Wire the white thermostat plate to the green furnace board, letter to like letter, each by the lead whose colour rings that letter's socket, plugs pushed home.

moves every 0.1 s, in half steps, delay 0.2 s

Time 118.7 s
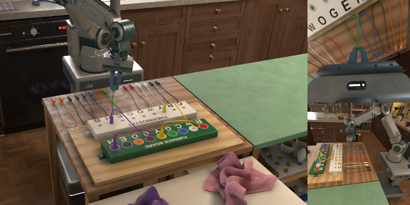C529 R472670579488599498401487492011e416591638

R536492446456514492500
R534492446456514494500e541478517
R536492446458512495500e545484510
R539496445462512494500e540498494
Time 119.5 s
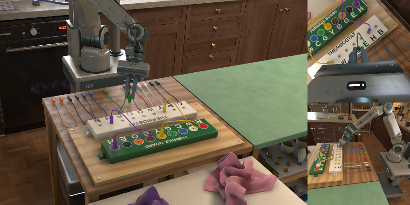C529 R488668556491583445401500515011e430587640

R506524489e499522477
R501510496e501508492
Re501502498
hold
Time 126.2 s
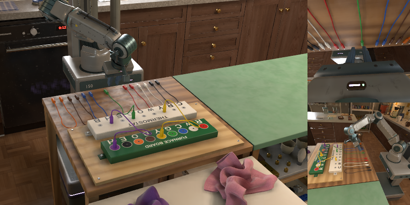C529 R467677605478587544411500455022e409608626

hold
R499502502502500501500
R491508508513498506500
R482514515523496514500
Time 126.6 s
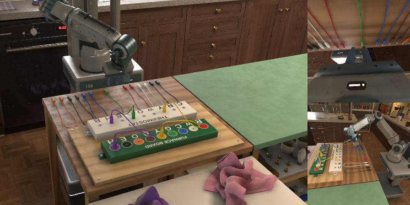C529 R468677605477587545411500455022e409608626

R479518519529496515500
R479518519531498516500e522526476
R480522517531498516500e530520478
R484526516529496515500e528526477
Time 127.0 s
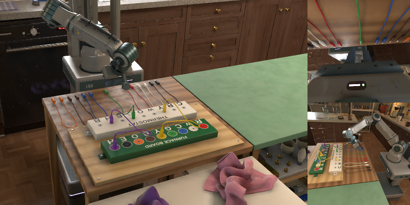C529 R465680608470577556412500453022e411612622

R487530515522496511500
R488534511514498509500
R492530506507500504500
R497524503
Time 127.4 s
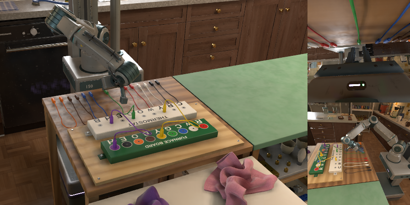C529 R461686612461561569413500451022e416618617

R499514502500500500500
hold
hold
R500502500500500500478
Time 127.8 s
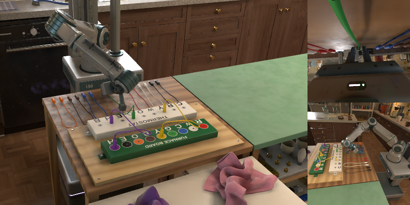C529 R460690613460557572413500451022e416622615

hold
hold
hold
R500490500
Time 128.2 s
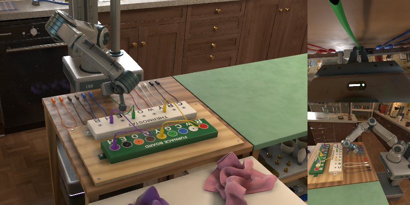C529 R460690613460557572413500451011e417622615

R500468500
R502444492490502497500
R508428482477504493500
R515430467468506490500
R523442448462508488500
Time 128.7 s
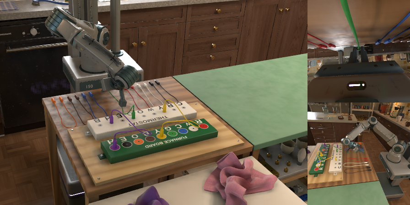C529 R460684612461559570413500452011e416617617

R528458433460508487500
R530468426459508485500
R533476422459508485500
R533478422456508486500
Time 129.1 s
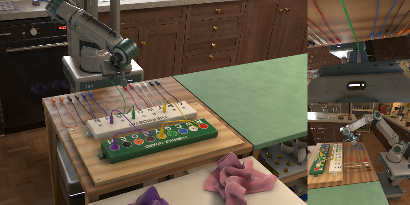C529 R464671601470579553410495457010e416606624

R533478422456508486500
R533478422456508486500
R532478420458508487500
R534478420458508487500
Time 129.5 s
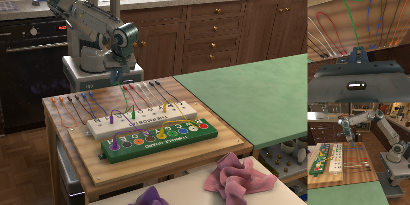C529 R472666585482595527407493465010e417602627

R533478422456508486500
R531478422456508486500
R533480422457508484500
R537482424457508484500
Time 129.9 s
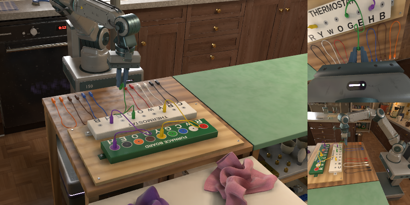C529 R479661567493600497404492473010e419599629

R545484426456508486500
R553488431458508487500
R564496437460508487500
R573500441466508489500
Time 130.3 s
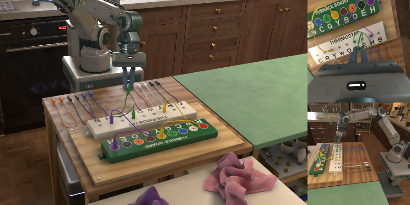C529 R487657551503594466402496480010e421597630

R587502444475504492500
R601506440489502496500
R606512437
R609518436
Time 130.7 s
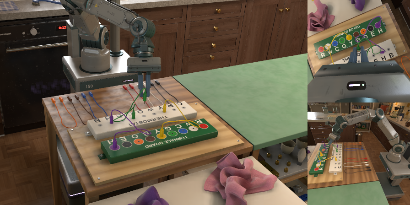C529 R503655538508583445401500485010e432600627

R588536446
R562564465e564576470
R528576486e516562469
R503572503e479534481
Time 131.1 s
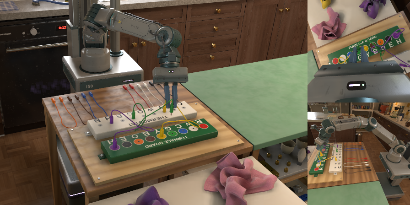C529 R525659525508582444401500486010e455616617

R488550517
R483526526
R485512520
R493504510
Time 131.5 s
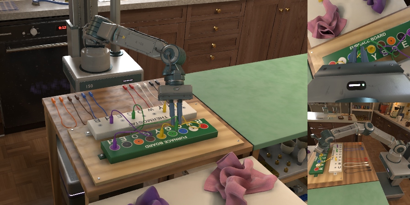C529 R528673525508582443401500486010e454623613

hold
hold
hold
hold
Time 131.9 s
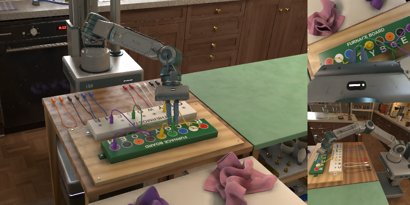C529 R526674527508582443401500486010e451622613

R500502500
R498504499
R498508499
R500510500
R500512500
R500512500
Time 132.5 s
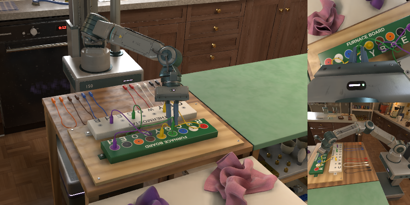C529 R525676527508582443401500486010e451622613

R500512500
R500516500
R500518500
R500516500
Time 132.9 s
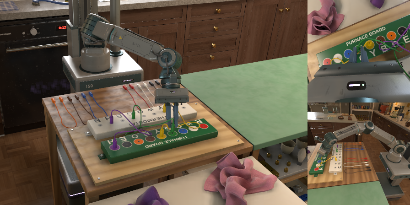C529 R526677527509582443401500486010e450622613

R500520500
R500524500
R500528500
R500532500
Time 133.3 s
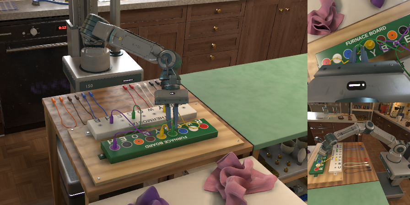C529 R526678527509581442401500486010e450623613

R500530500
R500502500502500501500
hold
hold
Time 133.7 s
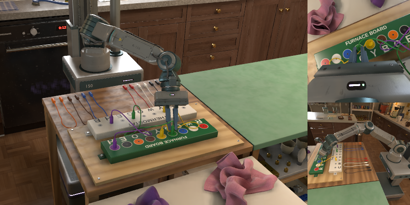C529 R526680527509581441401501486011e450623612

hold
hold
hold
R499498502502500501500
R499494502
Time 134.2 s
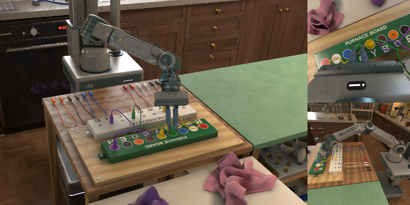C529 R526680527509581442401500486011e450623612

hold
hold
R499498502
hold
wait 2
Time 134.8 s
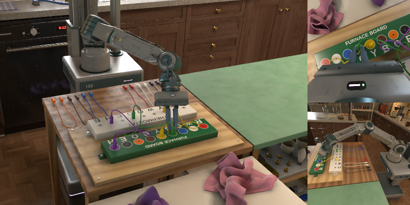C529 R526680527509582443401500486011e450623612

R500500500
hold
hold
hold
R500500500500500500511
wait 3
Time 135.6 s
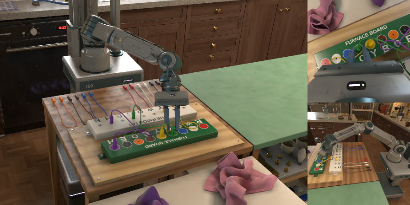C529 R526680527508582443401500486022e450623612

R499494504
R497476516
R495456528
R489440543
R478434556504500501500
